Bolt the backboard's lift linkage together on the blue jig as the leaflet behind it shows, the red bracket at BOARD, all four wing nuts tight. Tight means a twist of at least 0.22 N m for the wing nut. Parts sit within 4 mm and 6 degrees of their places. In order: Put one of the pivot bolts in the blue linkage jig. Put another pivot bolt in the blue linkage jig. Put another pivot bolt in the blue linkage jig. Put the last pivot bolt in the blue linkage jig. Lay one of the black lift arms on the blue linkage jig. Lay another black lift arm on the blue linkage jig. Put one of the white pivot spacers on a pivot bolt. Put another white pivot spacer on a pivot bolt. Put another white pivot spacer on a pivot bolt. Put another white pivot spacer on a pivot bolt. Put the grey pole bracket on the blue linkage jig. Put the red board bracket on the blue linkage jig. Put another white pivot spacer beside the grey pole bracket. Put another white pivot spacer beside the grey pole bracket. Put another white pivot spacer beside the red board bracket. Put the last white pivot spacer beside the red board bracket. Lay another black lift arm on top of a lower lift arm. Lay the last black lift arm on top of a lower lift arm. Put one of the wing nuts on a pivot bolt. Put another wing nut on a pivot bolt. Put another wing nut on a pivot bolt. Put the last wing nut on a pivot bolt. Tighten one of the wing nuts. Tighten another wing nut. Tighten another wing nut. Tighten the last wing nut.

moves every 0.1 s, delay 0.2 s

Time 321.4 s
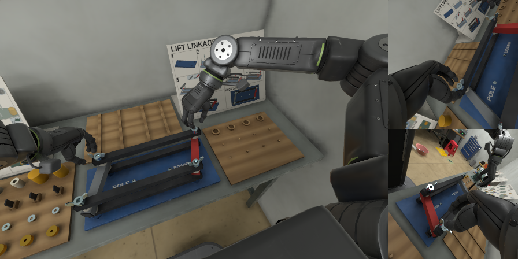C551 R501595333500600500423500436022t513522605i520557605m505557605r492534555l482533550e582542317 L430595305500600501482501402021t512477604i520444605m505443605r492466555l482467550e374535228 E480550

R502503494500465500500e470479508
R502502496500477499500e478479504
hold
hold
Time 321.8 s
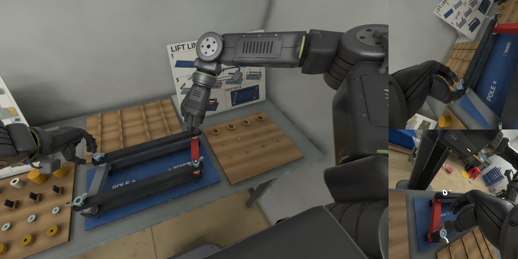C551 R502595330499600500459500409022t513522605i520557605m505557605r492534555l482533550e574539320 L430595305500600501482501402021t512477604i520444605m505443605r492466555l482467550e374535228 E480550

hold
hold
R500499499500500500500
hold
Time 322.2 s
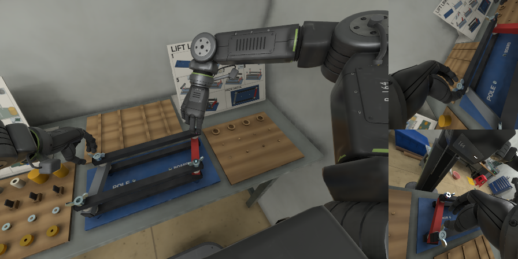C551 R502595330500600500468500405022t513522605i520557605m505557605r492534555l482533550e571536321 L430595305500600501482501402021t512477604i520444605m505443605r492466555l482467550e374535228 E480550

hold
R500499499 L500500498
L500500498499500501500
hold
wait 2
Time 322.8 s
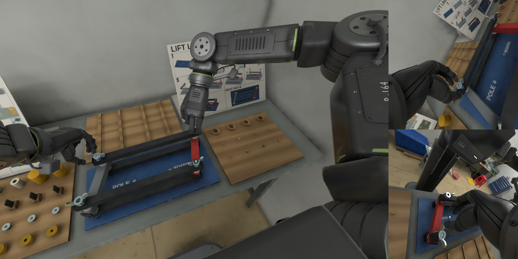C551 R502595330500600500468500405022t513522605i520557605m505557605r492534555l482533550e571536321 L430595304500600500482500402021t512477604i520444605m505443605r492466555l482467550e374536228 E480550

B498501500
B489505500
B474510500
B462515501
B457518501
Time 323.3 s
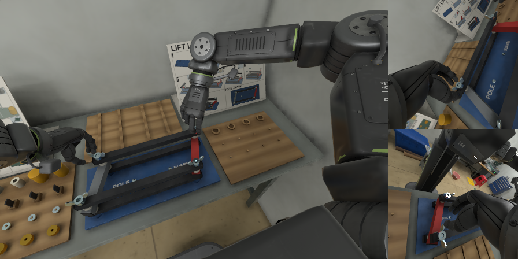C551 R502596329500600499468499405022t513522605i520557605m505557605r492534555l482533550e571536319 L430595304499600499482499402021t512477604i520444605m505443605r492466555l482467550e374535227 E480550

B460517500
B470512500
B485505500
hold
